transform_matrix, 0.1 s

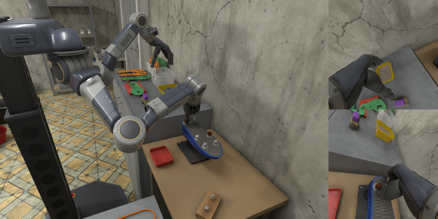R 512 -299 158, 0 0 -100, 61 79 0, 17, tips 18 23 125, 15 67 125, 6 43 74, -10 40 66, -22 39 60. L 522 -50 363, 0 0 -100, -100 0 0, 96, tips 15 12 123, 21 -106 124, 4 -106 125, -13 -107 122, -28 -104 102. Base. Camera 24 -895 608, 46 76 -47, 86 -52 0
right matrix: -0.789 0.615 -0.005 0.512 0.615 0.789 -0.002 -0.299 0.003 -0.004 -1.000 0.158; gripper: 0.017; thumb: 0.018 0.023 0.125; index: 0.015 0.067 0.125; middle: 0.006 0.043 0.074; ring: -0.010 0.040 0.066; little: -0.022 0.039 0.060
left matrix: 0.000 -1.000 -0.002 0.522 -1.000 0.000 0.002 -0.050 -0.002 0.002 -1.000 0.363; gripper: 0.096; thumb: 0.015 0.012 0.123; index: 0.021 -0.106 0.124; middle: 0.004 -0.106 0.125; ring: -0.013 -0.107 0.122; little: -0.028 -0.104 0.102
base: 0.000 0.000 0.000

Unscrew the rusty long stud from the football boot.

right matrix: -0.676 0.737 -0.006 0.500 0.737 0.676 0.000 -0.302 0.005 -0.004 -1.000 0.157; gripper: 0.013; thumb: 0.013 0.028 0.124; index: 0.015 0.066 0.126; little: -0.021 0.039 0.060
left matrix: 0.000 -1.000 -0.002 0.522 -1.000 0.000 0.001 -0.050 -0.001 0.002 -1.000 0.363
